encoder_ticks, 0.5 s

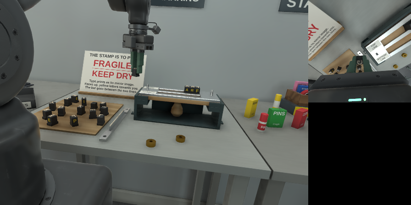R joints 2 43 76 0 61 34, 605 -79 149, 0 1 -100, -58 -81 -1, 18. Torso joints 468. Base. Camera -85 -207 251, 95 8 -31, 10 -99 6
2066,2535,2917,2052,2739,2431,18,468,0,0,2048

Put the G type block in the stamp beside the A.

2142,2538,2912,2049,2745,1803,12,468,0,0,2048
